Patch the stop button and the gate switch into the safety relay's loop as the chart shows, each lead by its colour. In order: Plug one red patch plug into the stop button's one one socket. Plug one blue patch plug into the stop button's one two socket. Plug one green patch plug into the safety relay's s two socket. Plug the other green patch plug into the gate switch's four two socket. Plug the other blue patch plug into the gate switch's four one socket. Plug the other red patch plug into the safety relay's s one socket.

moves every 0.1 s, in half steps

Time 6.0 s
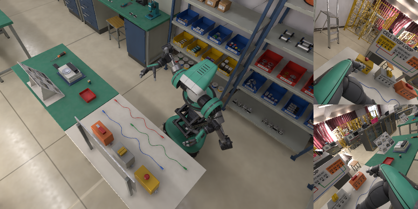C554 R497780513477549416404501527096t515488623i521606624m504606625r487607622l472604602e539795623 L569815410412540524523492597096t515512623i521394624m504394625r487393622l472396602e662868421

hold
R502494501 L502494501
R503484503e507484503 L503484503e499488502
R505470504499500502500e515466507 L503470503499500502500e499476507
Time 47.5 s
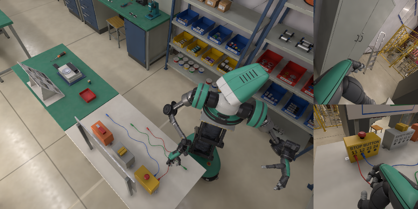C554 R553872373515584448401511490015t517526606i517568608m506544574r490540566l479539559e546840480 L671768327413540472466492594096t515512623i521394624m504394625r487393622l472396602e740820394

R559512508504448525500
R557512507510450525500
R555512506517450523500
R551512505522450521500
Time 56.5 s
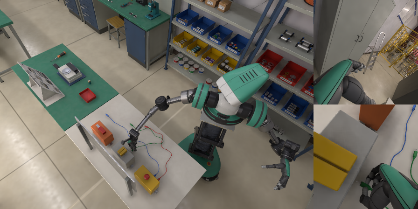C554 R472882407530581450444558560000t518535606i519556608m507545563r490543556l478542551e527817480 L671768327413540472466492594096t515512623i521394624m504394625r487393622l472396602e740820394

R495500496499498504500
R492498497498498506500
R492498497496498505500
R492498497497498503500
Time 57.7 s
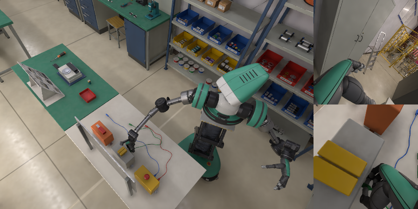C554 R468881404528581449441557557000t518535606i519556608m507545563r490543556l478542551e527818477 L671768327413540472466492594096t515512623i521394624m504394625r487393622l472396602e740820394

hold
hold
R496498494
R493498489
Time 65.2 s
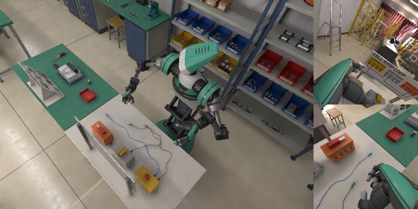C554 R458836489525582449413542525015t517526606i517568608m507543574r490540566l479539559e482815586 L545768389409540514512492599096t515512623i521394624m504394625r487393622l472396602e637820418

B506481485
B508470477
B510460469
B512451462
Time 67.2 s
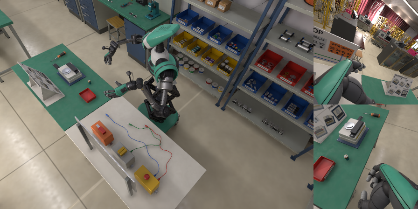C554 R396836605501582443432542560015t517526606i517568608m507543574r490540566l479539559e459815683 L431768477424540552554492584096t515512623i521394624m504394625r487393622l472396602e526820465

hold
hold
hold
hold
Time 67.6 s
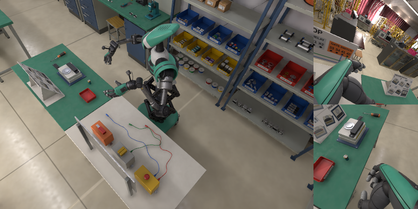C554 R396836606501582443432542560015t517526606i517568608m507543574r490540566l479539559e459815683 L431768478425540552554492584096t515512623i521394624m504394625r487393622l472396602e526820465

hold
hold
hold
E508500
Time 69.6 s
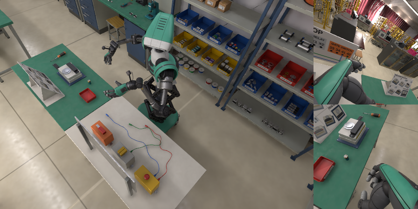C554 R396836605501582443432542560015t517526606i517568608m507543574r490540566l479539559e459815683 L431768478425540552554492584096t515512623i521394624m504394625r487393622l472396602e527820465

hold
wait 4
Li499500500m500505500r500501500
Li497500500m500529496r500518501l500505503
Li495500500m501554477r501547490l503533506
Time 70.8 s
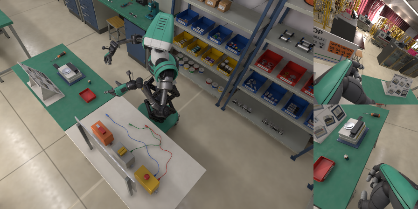C554 R396836605501582443432542560015t517526606i517568608m507543574r490540566l479539559e459815683 L431768478425540552554492584072t515512623i515395624m506455582r489459580l478461582e527820465

Lm500501496l501499491
Lr500500497l501500495
Ll501500498
hold
Ll500500499
hold
Li500502501
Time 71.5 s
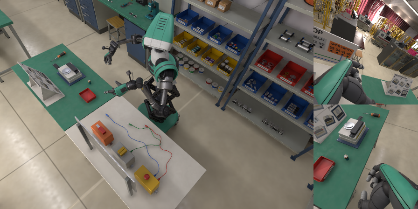C554 R396836605501582443432542560015t517526606i517568608m507543574r490540566l479539559e459815683 L431768478425540552554492584071t515512623i515395624m506457575r490460566l479461560e527820465

L504512500499500496500t500494502i500512502
L510534498494500491500t500489502i500517499
L520560496490498485500t500489501
L526584496485498478500t500489500i500510491
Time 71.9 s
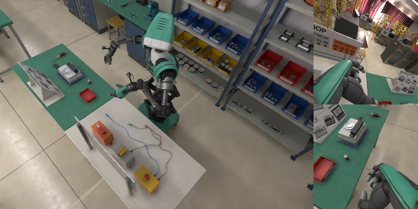C554 R396836605501582443432542560015t517526606i517568608m507543574r490540566l479539559e459815683 L434778477428549549552492585052t515501625i515412623m506457575r490460566l479461560e530823466

L530600494483498472500t500492496i501510484
L532606494482496471500t500490491i501511486
L533608496482496471500t500488483i501510491
L531610496484498470500t500490485i501510497
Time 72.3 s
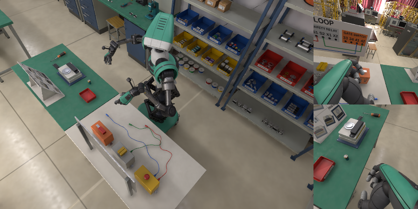C554 R396836605501582443432542560015t517526606i517568608m507543574r490540566l479539559e459815683 L440799476437566541549493587034t516490617i516424608m506457575r490460566l479461560e541829471

L527610493481496473500t501489490i501506499
L524612490476490477500t501489496i500505500
L516612487468482485500t500497500i500502500e562506525
L509610484462476491500t500494498i501509497m500500497r500500498l500499498
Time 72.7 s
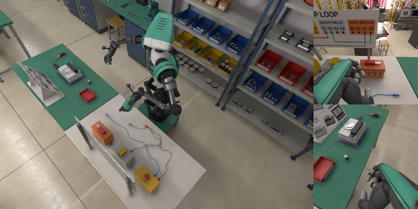C554 R396836605501582443432542560015t517526606i517568608m507543574r490540566l479539559e459815683 L445826473447582520540504592019t516478607i517432608m506457574r490460566l479461560e553832477

L515608490465482494500t500499500i500501500m500499500r500501500l500499500
L530606499479490491500t501498500r500500501e562504536
L541606505490498485500t501498500i500500501m500500501r500500501e557496529
L543608506495502476500i500498500e542492518
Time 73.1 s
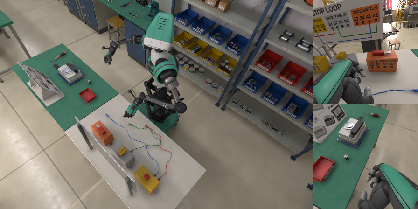C554 R396836605501582443432542560015t517526606i517568608m507543574r490540566l479539559e459815683 L452850472454588505536513592015t517475606i517434607m506456574r490460566l478460560e566832483

L538610504500502468500t500499500i500499500l501501500e517492504
L530610501501504459500e491494488
L523608499501504459500e476500484
L516604498502504462500e469508487
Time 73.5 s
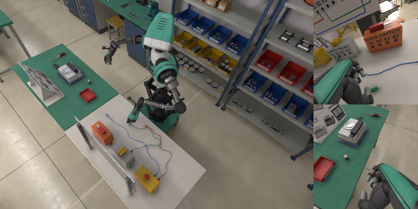C554 R396836605501582443432542560015t517526606i517568608m507543574r490540566l479539559e459815683 L459874472480598506540502592015t517474606i517432607m506457574r490460566l479461560e566832483

L510586498503502475500e475512497
L504564500502500488500e487512505
L503538501
hold
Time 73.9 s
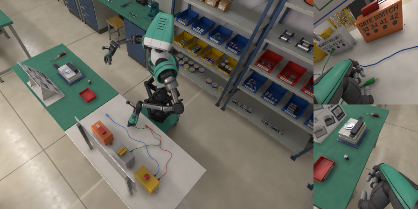C554 R396836605501582443432542560015t517526606i517568608m507543574r490540566l479539559e459816683 L460886472488599508540498592015t517474606i517432607m506457574r490460566l479461560e562834483

L500502500
hold
hold
L497500499
L497504499500502500500
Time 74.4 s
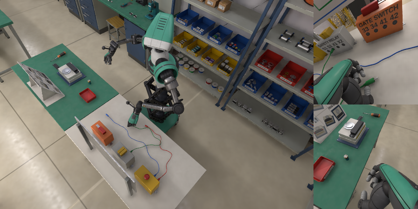C554 R396836605501582443432542560015t517526606i517568608m507543574r490540566l479539559e459815683 L460886472488599507540498591015t517474606i517432607m506457574r490460566l479461560e562834483

L497506499
L497508497499502498500
L495508498
L495508498500502500500
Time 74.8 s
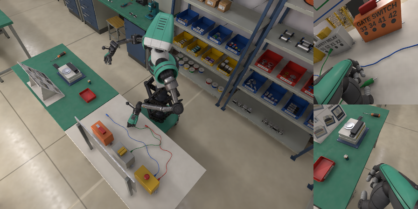C554 R396836605501582443432542560015t517526606i517568608m507543574r490540566l479539559e459816683 L459888471489599507542498591015t517474606i517432607m506457574r490460566l479461560e561834483

L497508499
L500508500
L500510500
L500510500
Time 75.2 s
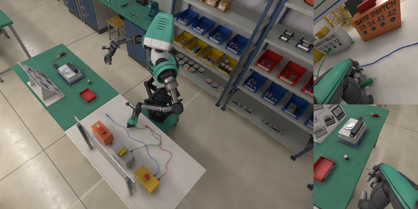C554 R396836605501582443432542560015t517526606i517568608m507543574r490540566l479539559e459815683 L459890471489599507542498591015t517474607i517432607m506457574r490460566l479461560e561835483

L500510500
L500512500
L500512500
L500510500
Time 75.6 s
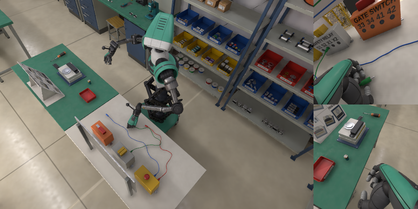C554 R396836605501582443432542560015t517526606i517568608m507543574r490540566l479539559e459816683 L459892471489599508542498591015t517474606i517432607m506457574r490460566l479461560e561835484

L500510500
L500510500
L500500500
hold
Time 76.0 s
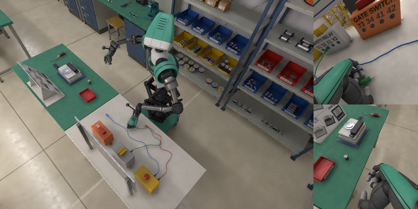C554 R396836606501582443432542560015t517526606i517568608m507543574r490540566l479539559e459815683 L459893471488599507542498591015t517474606i517432607m506457574r490460566l479461560e561836484

L500500500
Li500499501
Lm500500501
Li499499501
Li499499501
hold
L500502500
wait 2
Lt500495500i500505501
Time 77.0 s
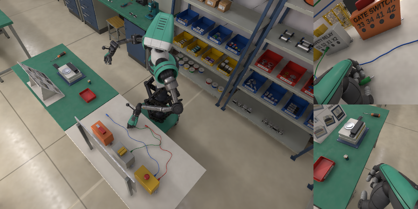C554 R396836605501582443432542560015t517526606i517568608m507543574r490540566l479539559e459815683 L459893471488599507542498591015t517474607i517432608m506457575r490460566l479461560e561836484

Li500505500
Li501505500
Li501505500
Lt500499500i500505500
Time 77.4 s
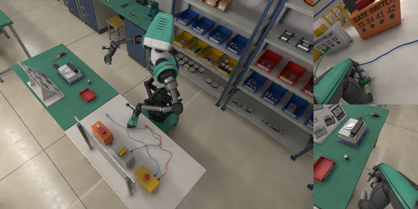C554 R396836605501582443432542560015t517526606i517568608m507543574r490540566l479539559e459816683 L459893471488599507542498591007t517470607i518437608m506457575r490460566l479461560e561836484

Lt500498500i500505500
Lt500497500i500505501
Lt500496500
Li500502500
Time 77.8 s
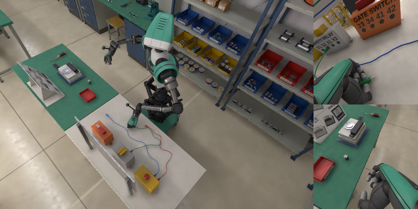C554 R396836605501582443432542560015t517526606i517568608m507543574r490540566l479539559e459815683 L459893471488599507542498591003t517467607i518442608m506457575r490460566l479461560e561836484

Lt501495497i501505497m500500499r500500499l500500499
Lt502489493i503512492m500500497r500500497l500500498
Lt503483489i504517488l501500497
Li502516490m500500497r500500497
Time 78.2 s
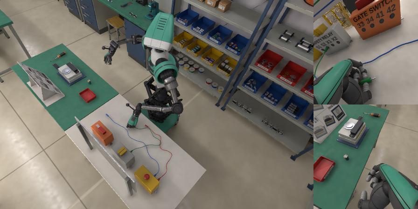C554 R396836605501582443432542560015t517526606i517568608m507543574r490540566l479539559e459816683 L459893471489599507542498591000t517465605i522444607m506457573r490460564l479461558e561836484

Lt503483491i500516490m500500497r500500497l501499497
Lm500500497r500500497
Lm500500497r500500497l500500498
Lm500500497r500500497l500500498
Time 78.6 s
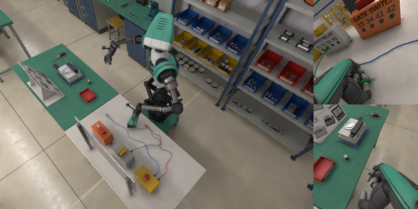C554 R396836605501582443432542560015t517526606i517568608m507543574r490540566l479539559e459815683 L459893471488599507542498591000t517465605i519444607m506457569r490460560l479460555e561836484

hold
Lm500500497r500499498l500499498
hold
Lm500500497r500499498l500499498
L500490500
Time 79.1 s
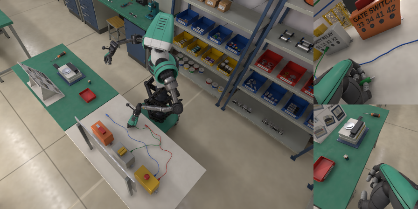C554 R396836605501582443432542560015t517526606i517568608m507543574r490540566l479539559e459816683 L459893471489599507542498591000t517465605i519444607m506457564r491459557l479459552e561836484

L500470500
L494452500501492508500m500499499r499499499l500499499
L480448504501478519500
L470456506505464528500
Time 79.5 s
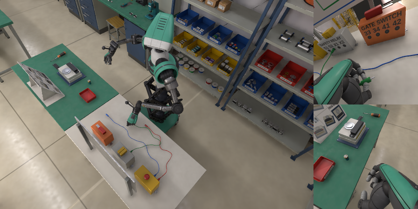C554 R396836605501582443432542560015t517526606i517568608m507543574r490540566l479539559e459815683 L456883472479597507532501595000t517465605i519444607m506456563r490458556l478458551e561837486

L462466508511458532500m500499500r500498500
L457476511516454530500e465542548
L454480510519452527500e449542546
L451482511523454521500
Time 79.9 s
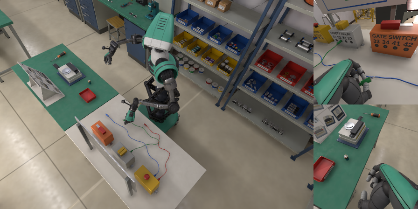C554 R396836605501582443432542560015t517526606i517568608m507543574r490540566l479539559e459815683 L446878474456589507500492600000t517465605i519444607m506455563r490457556l478458551e554845495

L447486513529454512500
L442488512534454504500
L441494513535456497500
L440498511538458492500
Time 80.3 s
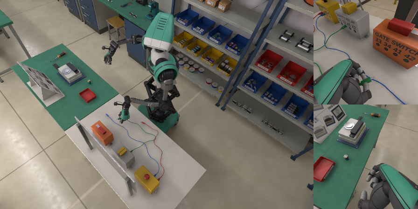C554 R396836605501582443432542560015t517526606i517568608m507543574r490540566l479539559e459815683 L433875476450586513468468589000t517465605i519444607m506455563r490457556l478458551e533852504

L439502514539460491500e387492515
L439506514541460490500e399476489
L439510509541462490500e409468478
L436516497536468492500e421462473
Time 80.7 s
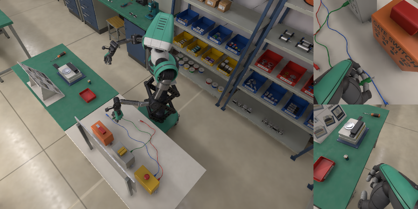C554 R396836605501582443432542560015t517526606i517568608m507543574r490540566l479539559e459815683 L420877478450583524443448563000t517465605i519444607m506455563r490457556l478458551e511848504

L432526475525478497500e428458475
L436526459513488499500e436458480
L451518459
L470508469501500502500
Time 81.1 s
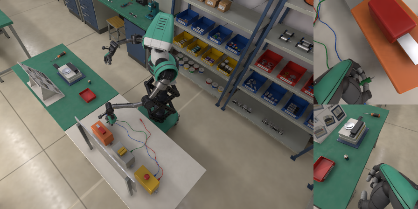C554 R396836605501582443432542560015t517526606i517568608m507543574r490540566l479539559e459815683 L408882470449582528437443553000t517465605i519444607m506455563r490457556l478458551e498840500

L487500484
hold
hold
hold
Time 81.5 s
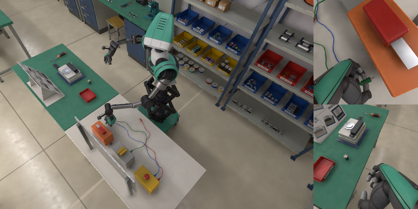C554 R396836605501582443432542560015t517526606i517568608m507543574r490540566l479539559e459815683 L407881469449581527438443553000t517465605i519444607m506455563r490457556l478458551e496838499

hold
L499500498
L499498496500498500500
L495498493
L495496493
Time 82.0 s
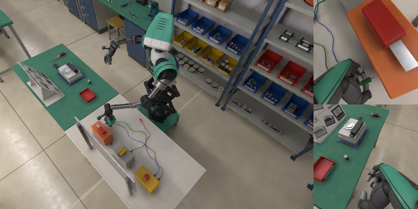C554 R396836605501582443432542560015t517526606i517568608m507543574r490540566l479539559e459815683 L406881468449581527437443553000t517465605i519444607m506455563r490457556l478458551e495838499

L495496493
L497496493499498503500
L495496493
L495498493
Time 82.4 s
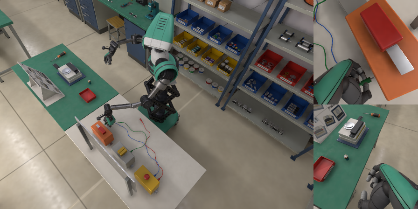C554 R396836605501582443432542560015t517526606i517568608m507543574r490540566l479539559e459815683 L405881466447581526438442553000t517465605i519444607m506455563r490457556l478458551e495837498

L495498493
L495498493
L493498494
L493500494
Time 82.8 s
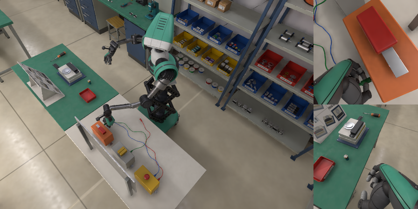C554 R396836605501582443432542560015t517526606i517568608m507543574r490540566l479539559e459815683 L404880465447581526437442553000t517465605i519444607m506455563r490457556l478458551e493836498

L493498492i504517488
L493498492
hold
L497500497
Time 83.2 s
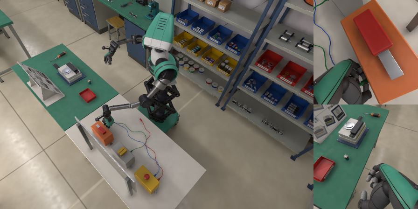C554 R396836605501582443432542560015t517526606i517568608m507543574r490540566l479539559e459815683 L403880464447581526437442553000t518465605i519444607m506455563r490457556l478458551e492834497

L497500499
hold
hold
L494498496
